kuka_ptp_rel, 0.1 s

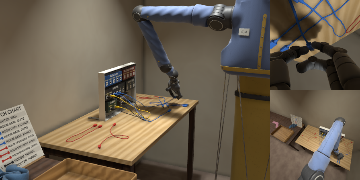R joints -43 98 -65 121 -24 -35 -141, -235 -698 894, -59 -24 -78, -22 -87 44, 0, tips 0 -28 165, 15 -1 170, -15 -25 119. Torso joints 916. Base. Camera 2126 532 1573, -80 -55 -23, -57 82 0

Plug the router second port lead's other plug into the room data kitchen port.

PTP_REL {A1 1.00, A2 2.05, A3 0.09, A4 -0.17, A5 -0.11, A6 6.34, A7 4.43}
GRIP(0.4)
